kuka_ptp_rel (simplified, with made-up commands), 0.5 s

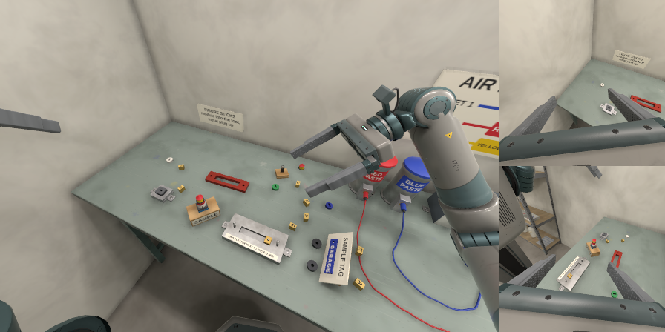R joints 53 35 -29 118 -69 89 -23, 468 -72 1112, -22 79 -57, 98 20 -9, 128. L joints 63 123 -38 144 83 -60 -121, 388 527 1217, 73 21 -65, 33 -94 7, 128. Torso joints 707. Base. Head 8 44. Camera 135 11 1435, 71 10 -70, 14 -99 0

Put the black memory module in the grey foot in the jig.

R: PTP_REL {A1 -0.03, A2 0.03, A3 0.03, A4 -0.02, A5 0.03, A6 0.01, A7 -0.05}
L: PTP_REL {A1 -0.06, A2 -0.04, A3 0.12, A4 0.04, A5 -0.01, A6 -0.07, A7 0.08}
SET_base({forward 7.1, left -14.4, turn_left 4.07})
